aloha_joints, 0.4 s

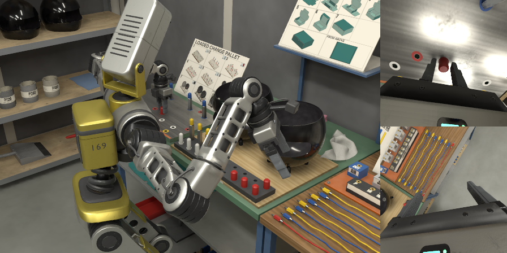R joints 158 89 -111 113 -95 115 -134, 338 -475 365, 43 -25 -87, -50 -86 0, 110. L joints 92 96 -106 91 90 -76 11, 312 568 42, 0 0 -100, 30 -96 0, 35. Torso joints 354. Base. Camera -184 -1278 954, 29 84 -47, 94 -33 -2
[1.609, 1.683, -1.858, 1.580, 1.566, -1.319, 0.199, 0.32, 2.761, 1.561, -1.929, 1.972, -1.666, 2.005, -2.332, 1.00, 0.354, 0.000, 0.000, 0.000]

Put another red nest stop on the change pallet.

[1.682, 1.718, -1.731, 1.662, 1.552, -1.519, 0.247, 0.32, 2.761, 1.560, -1.929, 1.971, -1.666, 2.005, -2.333, 1.00, 0.354, 0.000, 0.000, 0.000]
